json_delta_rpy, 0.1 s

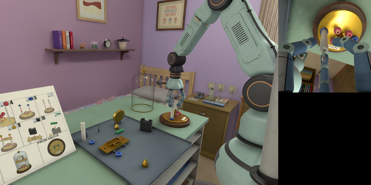R 419 -123 978, -2 0 -100, -4 -100 0, 37, tips 0 -27 146, 23 13 146, -23 13 146. Base. Camera -68 681 1298, 66 -70 -27, -72 -69 3

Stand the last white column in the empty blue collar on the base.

{"arm": {"position": {"x": 1.3, "y": 3.6, "z": 15.0}, "rotation": {"roll": 0.0, "pitch": -0.1, "yaw": 0.7}, "grip": 0.27}}
